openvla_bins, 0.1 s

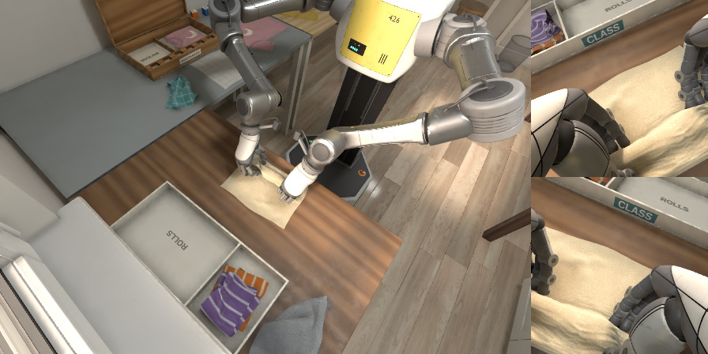R -20 -35 919, 36 41 84, -61 78 -12, 25, tips 15 29 134, 25 67 135, 7 73 136, -12 74 131. L 78 29 884, -2 16 99, 62 -77 14, 26, tips 15 -31 134, 25 -71 135, 6 -75 135, -11 -74 131. Base. Camera 774, 6 -56 -83

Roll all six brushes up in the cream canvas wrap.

128 128 128 128 128 128 82 128 128 128 128 128 128 128 128 128 128 128 128 128 128 128 128 128 128 87 128 128 128 128 128 128 128 128 128 128 128 128 128 128 128
